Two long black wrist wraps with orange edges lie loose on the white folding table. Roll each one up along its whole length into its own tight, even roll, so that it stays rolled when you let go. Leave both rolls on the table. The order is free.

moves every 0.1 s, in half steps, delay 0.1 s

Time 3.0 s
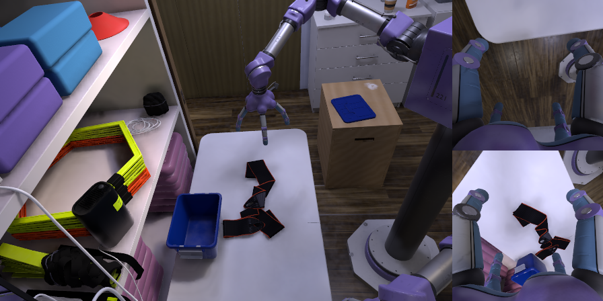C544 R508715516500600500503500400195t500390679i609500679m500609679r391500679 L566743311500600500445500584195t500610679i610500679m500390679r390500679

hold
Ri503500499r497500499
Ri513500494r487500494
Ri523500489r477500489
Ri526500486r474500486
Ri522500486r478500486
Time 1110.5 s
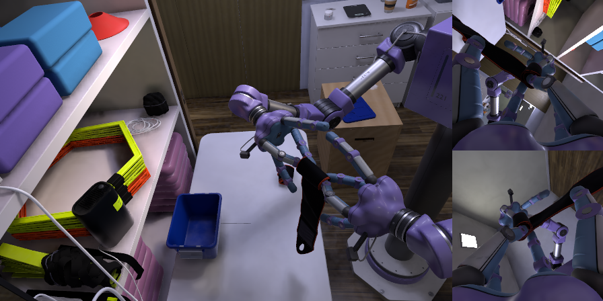C544 R530645390554522419579520558000t500490682i615500677m500509683r371500671 L541644373447523581416479451002t500510681i616500677m500488681r384500677

hold
hold
hold
hold
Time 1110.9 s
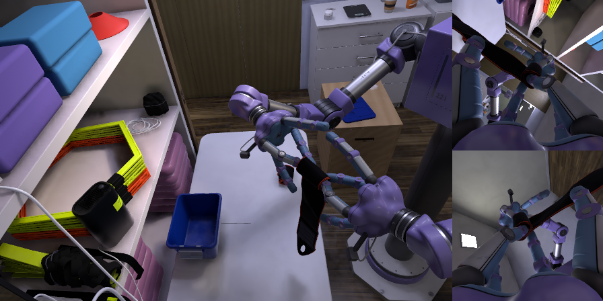C544 R530645390554522419579520558000t500490682i615500677m500509683r371500671 L541644373447523581416479451002t500510681i616500677m500488681r384500677

hold
hold
hold
hold
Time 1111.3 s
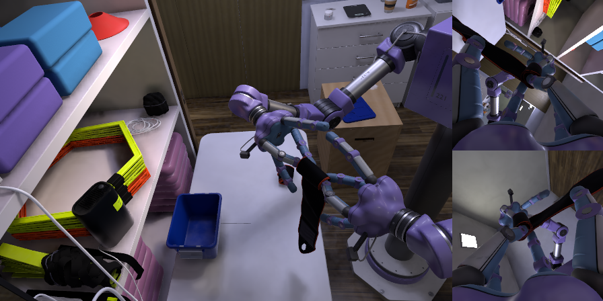C544 R530645390554522419579520558000t500490682i615500677m500509683r371500671 L541644373447523581416479451002t500510681i616500677m500488681r384500677

hold
hold
hold
hold
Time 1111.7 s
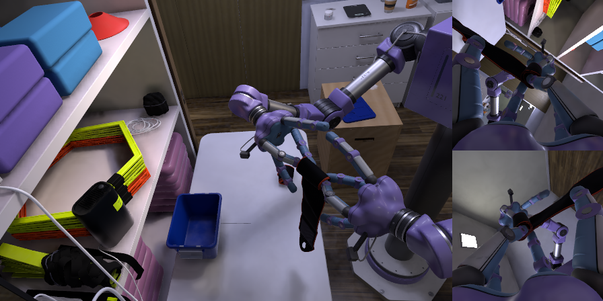C544 R530645390554522419579520558000t500490682i615500677m500509683r371500671 L541644373447523581416479451002t500510681i616500677m500488681r384500677

hold
hold
hold
hold
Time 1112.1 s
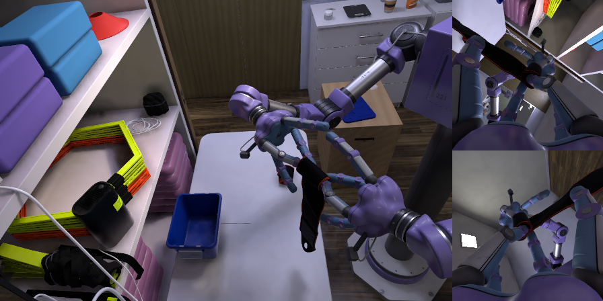C544 R530645390554522419579520558000t500490682i615500677m500509683r371500671 L541644373447523581416479451002t500510681i616500677m500488681r384500677

hold
hold
hold
hold
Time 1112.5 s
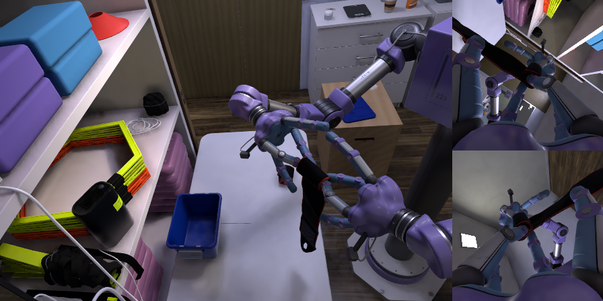C544 R530645390554522419579520558000t500490682i615500677m500509683r371500671 L541644373447523581416479451002t500510681i616500677m500488681r384500677

hold
hold
hold
hold
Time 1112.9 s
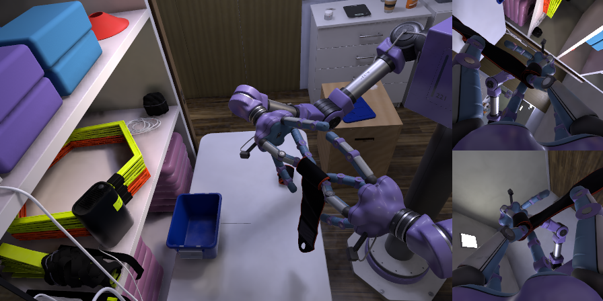C544 R530645390554522419579520558000t500490682i615500677m500509683r371500671 L541644373447523581416479451002t500510681i616500677m500488681r384500677

hold
hold
hold
hold
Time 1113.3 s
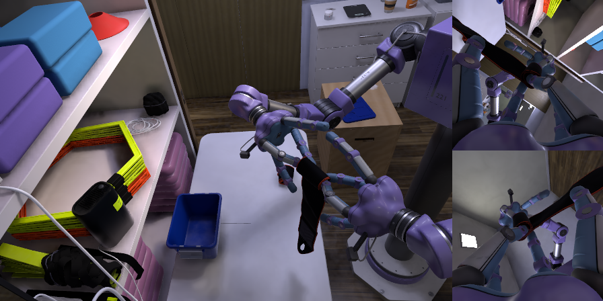C544 R530645390554522419579520558000t500490682i615500677m500509683r371500671 L541644373447523581416479451002t500510681i616500677m500488681r384500677

hold
hold
hold
hold
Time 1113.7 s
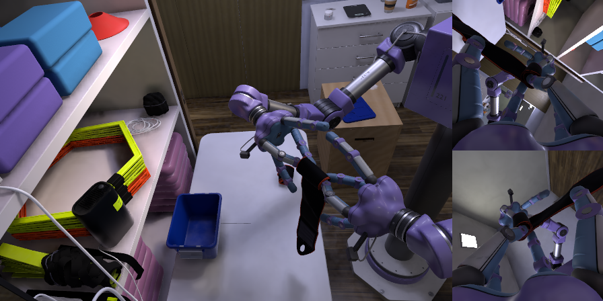C544 R530645390554522419579520558000t500490682i615500677m500509683r371500671 L541644373447523581416479451002t500510681i616500677m500488681r384500677

hold
hold
hold
hold
hold
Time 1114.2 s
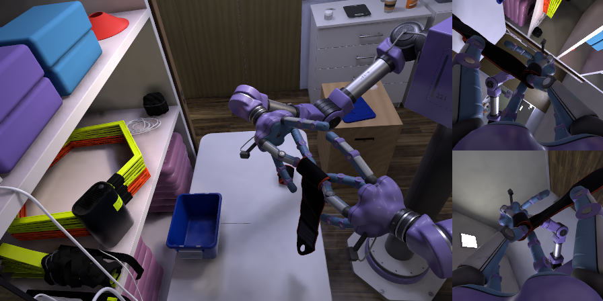C544 R530645390554522419579520558000t500490682i615500677m500509683r371500671 L541644373447523581416479451002t500510681i616500677m500488681r384500677

hold
hold
hold
hold
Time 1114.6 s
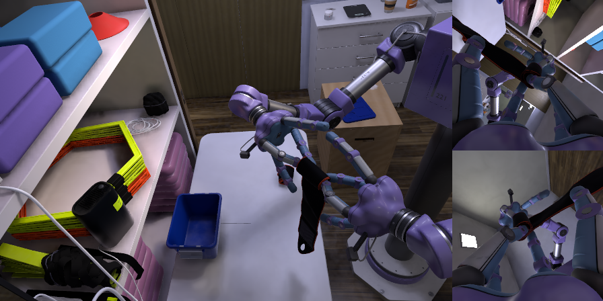C544 R530645390554522419579520558000t500490682i615500677m500509683r371500671 L541644373447523581416479451002t500510681i616500677m500488681r384500677

hold
hold
hold
hold
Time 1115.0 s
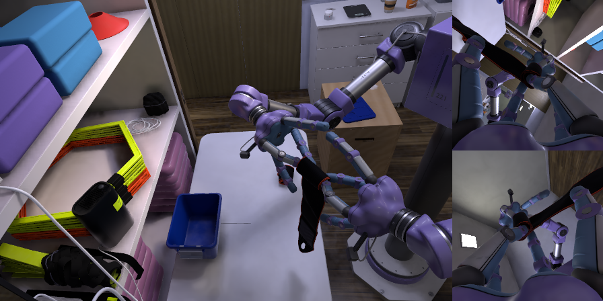C544 R530645390554522419579520558000t500490682i615500677m500509683r371500671 L541644373447523581416479451002t500510681i616500677m500488681r384500677

hold
hold
hold
hold
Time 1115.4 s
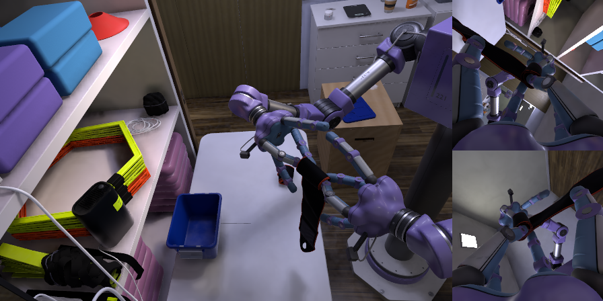C544 R530645390554522419579520558000t500490682i615500677m500509683r371500671 L541644373447523581416479451002t500510681i616500677m500488681r384500677

hold
hold
hold
hold
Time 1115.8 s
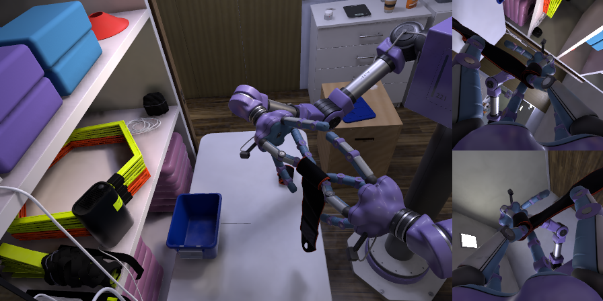C544 R530645390554522419579520558000t500490682i615500677m500509683r371500671 L541644373447523581416479451002t500510681i616500677m500488681r384500677

hold
R500496500513506483500 L500496502513494481500
R500492500527512462500 L500492502527488460500
R500486498537516441500 L498488502539484441500
R500486498546520428500 L496486500547480430500
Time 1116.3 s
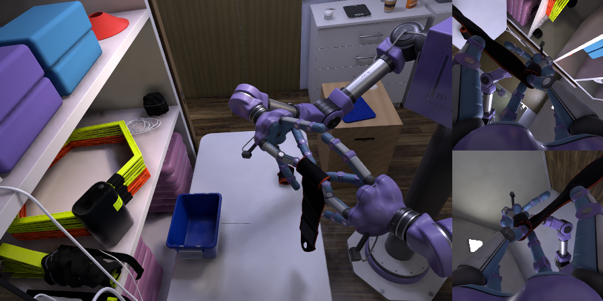C544 R530644390553522418583504555000t500490682i615500677m501509683r371500671 L541644373446523581416496446002t500510681i616500677m500488681r384500677

R496486496550520416500 L494486498558480423500
R494488494547520406500 L494488496568480420500
R489490493547518406500 L491492493568480420500
R489492493549516410500 L489494493564482419500
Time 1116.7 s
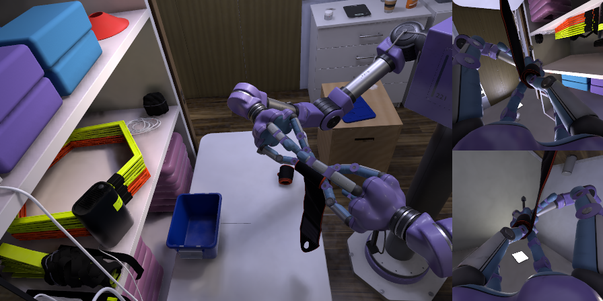C544 R530641389554518418572439534000t500490682i615500677m501509683r371500671 L540640373446518582440561448002t500510681i616500677m502489681r384500677

R489492493551516414500 L487494493560484419500
R487496491554516416500 L487494493556486419500
R487498491554514418500 L487498491554486418500
R487500491554514418500 L487500491556486417500
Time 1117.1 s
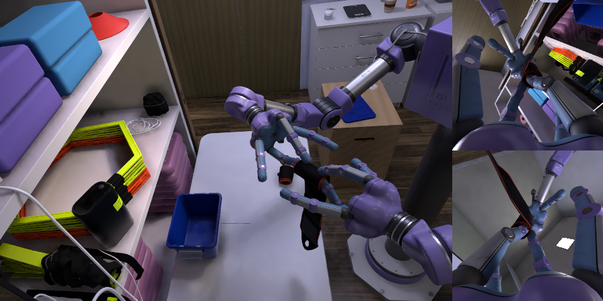C544 R527639387554514417519402496000t500490682i615500677m501509683r371500671 L537639371446514583495598480002t500510681i616500677m502489681r384500677

R487504491554514420500 L487504491554484418500
R489506493556514423500 L489506493548484418500
R491506493558514427500 L490506495544484418500
R492508495559516429500 L492508495542484418500
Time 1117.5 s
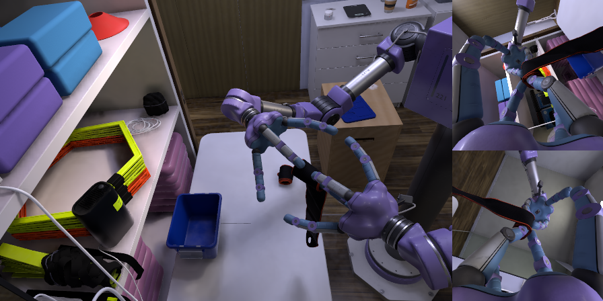C544 R525640386554514417467413464000t500490682i615500677m502509683r371500671 L535640370446515583547587515001t500510681i616500677m503489681r384500677

R492510497559518429500 L494510494542482420500
R494512498557520429500 L496512496544480420500
R498514498556522423500 L498514498550478418500
R498516500554522420500 L500516498554478418500
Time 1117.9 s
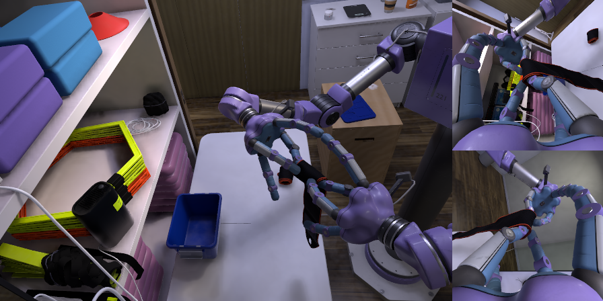C544 R523642385553522418423471443000t500490682i615500677m502509683r371500671 L533642369446522581583529547001t500510681i616500677m503489681r384500677

R500516502554522418500 L502516500554478420500
R502516504554522416500 L504514502556478419500
R506516506549520410500 L508516503564480419500
R509516507545518404500 L510518503570480420500
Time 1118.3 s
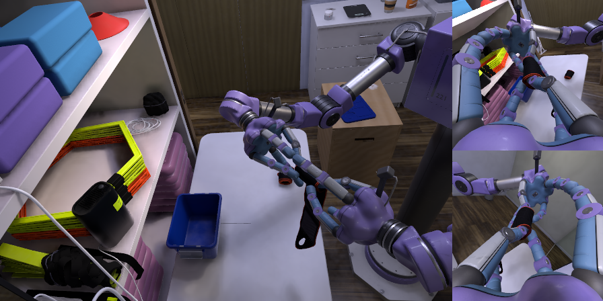C544 R523645385553521418419542459000t500490682i616500677m502509683r371500671 L534645369446522582571458557001t500510681i616500677m504489681r384500677

R509514507545518408500 L510512505566482423500
R511508509548516418500 L511508507558484423500
R511504509547512430500 L510504505547488430500
R509504507538508443500 L510502505538490443500
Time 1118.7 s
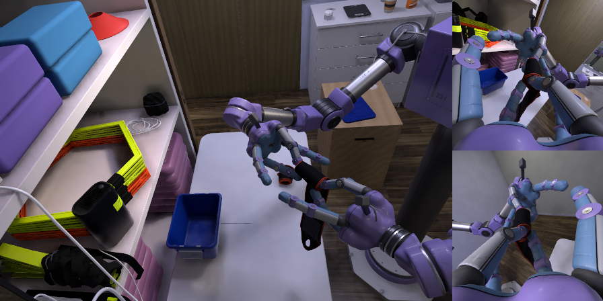C544 R525648386554514417463592491000t500490682i616500677m503509683r371500671 L536648370446514583523408531001t500510681i616500677m504489681r384500677

R504500504525506460500 L506502504525494462500
R502500502 L504502502513498483500
hold
Lt500490494m495514492
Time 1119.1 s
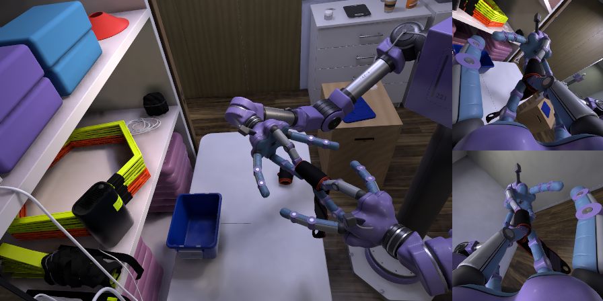C544 R526648387554514417492599511000t500490682i616500677m503509683r371500671 L537648371446514583493401513001t500509681i616500677m505489681r384500677

R500500500500500500500 Lt500492496i503500498m495511495r497500499
Lt500493496i507500496m495510495r492500496
Li510500495r490500495
Lt500493496i510500495r490500495
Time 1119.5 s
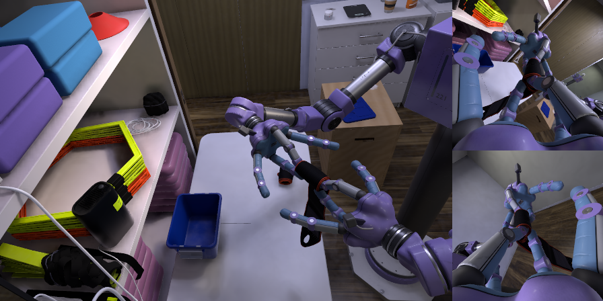C544 R526648387554514417492599511000t500490682i616500677m503509683r371500671 L537648371446514583493401512001t500510681i618500676m504489681r382500676

Li507500496r493500496
L500498500500500498500i505500497r495500497
hold
L500500500
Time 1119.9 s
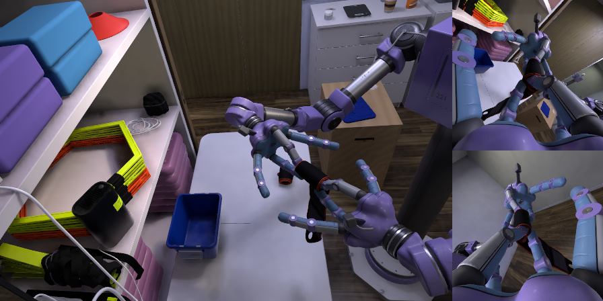C544 R526648387554514417492599511000t500490682i616500677m503509683r371500671 L537648371446514583492401512002t500510681i628500671m504489681r372500671

Li501500499
R500500502502500498500
hold
R500500500500500500500
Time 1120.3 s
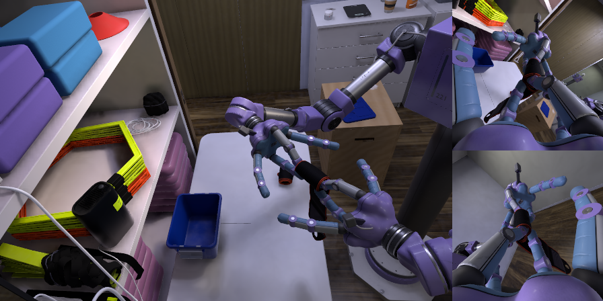C544 R526648387554514417493599512000t500490682i616500677m503509683r371500671 L537648371446514583492401512002t500510681i630500670m504489681r370500670

hold
Lr499500499
hold
hold
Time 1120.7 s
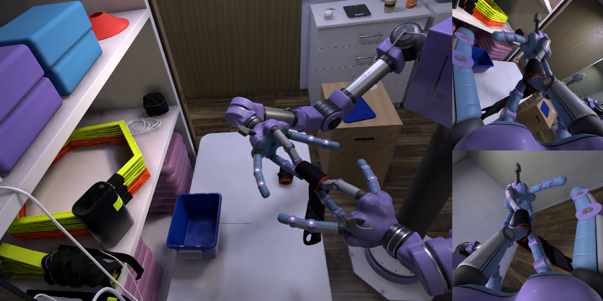C544 R526648387554514417493599511000t500490682i616500677m503509683r371500671 L537648371446514583492401512002t500510681i630500669m504489681r370500670

hold
hold
hold
hold
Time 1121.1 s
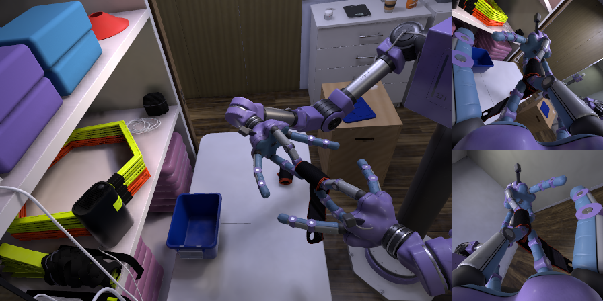C544 R526648387554514417493599511000t500490682i616500677m503509683r371500671 L537648371446514583492401512002t500510681i630500669m504489681r369500669

hold
hold
hold
hold
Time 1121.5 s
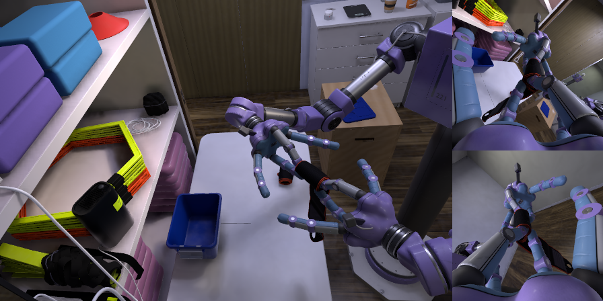C544 R526648387554514417493599511000t500490682i616500677m503509683r371500671 L537648371446514583492401512002t500510681i630500669m504489681r369500669

hold
hold
hold
hold
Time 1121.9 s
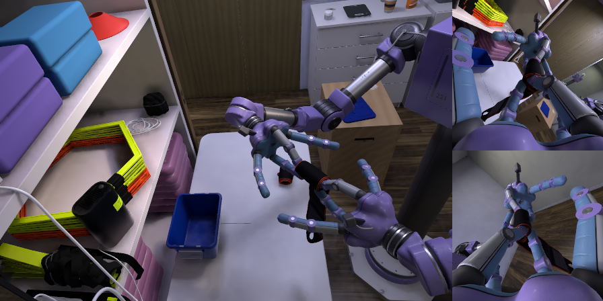C544 R526648387554514417493599511000t500490682i616500677m503509683r371500671 L537648371446514583492401512002t500510681i630500669m504489681r369500669

hold
hold
hold
hold
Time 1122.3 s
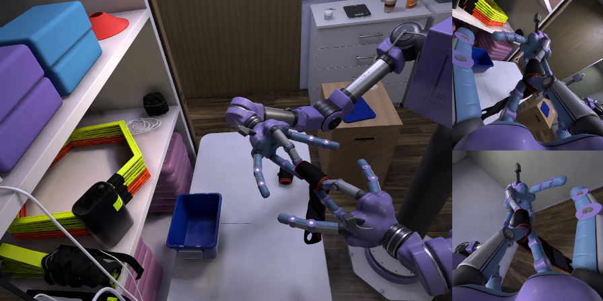C544 R526648387554514417493599511000t500490682i616500677m503509683r371500671 L537648371446514583492401512002t500510681i630500669m504489681r369500669

hold
hold
hold
hold
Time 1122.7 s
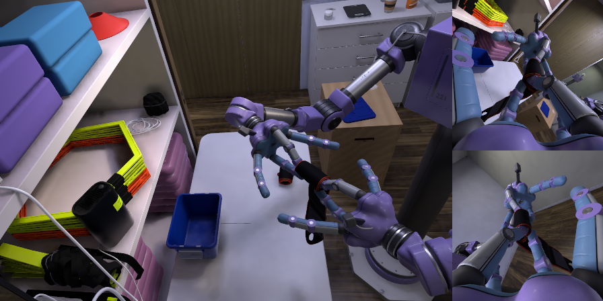C544 R526648387554514417493599511000t500490682i616500677m503509683r371500671 L537648371446514583492401512002t500510681i630500669m504489681r369500669

hold
hold
hold
hold
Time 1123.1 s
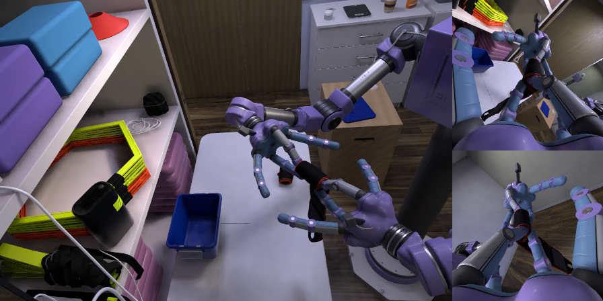C544 R526648387554514417493599511000t500490682i616500677m503509683r371500671 L537648371446514583492401512002t500510681i630500669m504489681r369500669

hold
hold
hold
hold
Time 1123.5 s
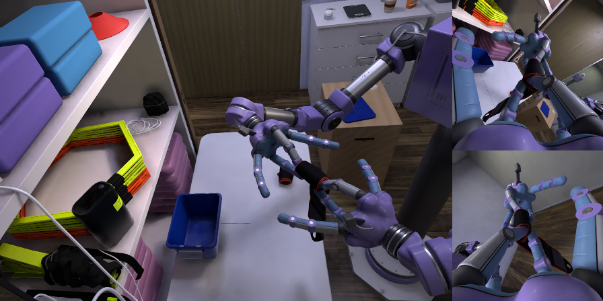C544 R526648387554514417493599511000t500490682i616500677m503509683r371500671 L537648371446514583492401512002t500510681i630500669m504489681r369500669

hold
hold
hold
hold
